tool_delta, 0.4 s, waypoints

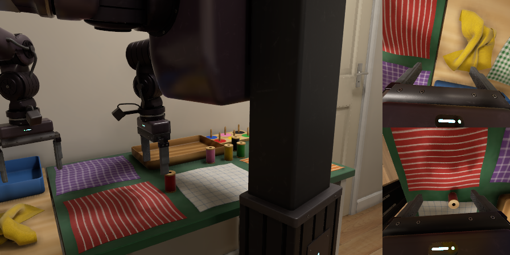R -104 282 755, 1 100 -1, -50 1 86, 110. L -394 268 684, 0 100 0, -80 0 -61, 110. Base. Camera 1164, -1 24 97, 100 2 0

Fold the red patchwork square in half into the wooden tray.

R500500500500501500450 L511491501500500531437 B500500500
